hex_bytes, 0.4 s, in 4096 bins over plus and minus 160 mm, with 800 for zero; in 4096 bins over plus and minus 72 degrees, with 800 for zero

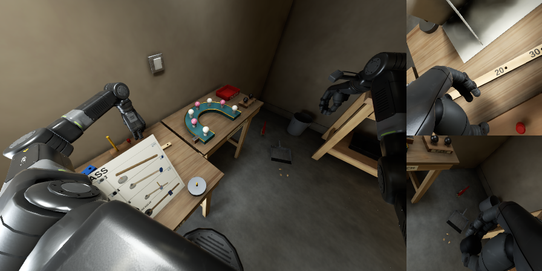R 517 343 464, 10 99 -9, 19 7 98, 22, tips 15 27 124, 24 63 125, 6 65 125, -10 42 56, -22 42 51. L -357 507 483, -31 92 23, -67 -38 64, 41, tips 15 -18 124, 24 -75 125, 6 -75 125, -10 -40 66, -21 -39 59. Base. Head 25 47. Camera 656, 0 73 68, 100 0 0

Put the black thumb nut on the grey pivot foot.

800800800800800800ECC800800800800800800800800800800800800800800800B1D5559F598A82589390C800800800800800800800800800800800800800800800800800800800800
